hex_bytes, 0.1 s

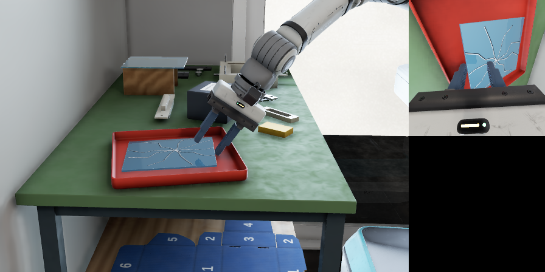R 12 369 967, -56 83 -2, -83 -56 -4, 40. Base. Camera 402, 0 34 94, 100 0 0

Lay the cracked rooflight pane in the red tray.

7FF7ED7F5800800800A2C800800800
